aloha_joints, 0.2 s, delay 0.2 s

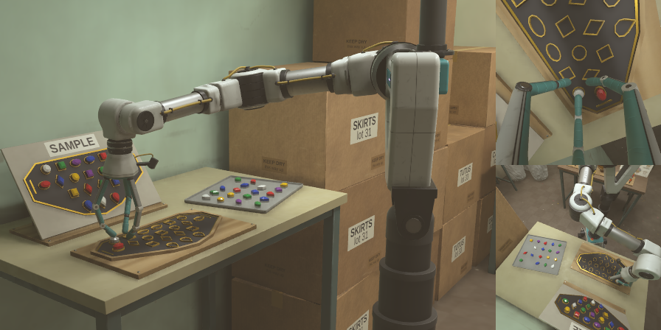R joints 81 20 -91 75 81 -83 -36, 680 -66 39, 2 1 -100, -3 100 1, 31, tips 0 -23 199, 20 11 199, -17 10 197. Torso joints 387. Base. Camera 156 1377 569, 14 -96 -23, -99 -15 0
[1.421, 0.347, -1.580, 1.313, 1.419, -1.450, -0.628, 0.18, 0.000, -0.023, 0.199, 0.020, 0.011, 0.199, -0.017, 0.010, 0.197, 0.387, 0.000, 0.000, 0.000]

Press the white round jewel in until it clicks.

[1.425, 0.353, -1.579, 1.315, 1.432, -1.469, -0.637, 0.20, 0.000, -0.023, 0.199, 0.020, 0.011, 0.199, -0.023, 0.014, 0.202, 0.386, 0.000, 0.000, 0.000]
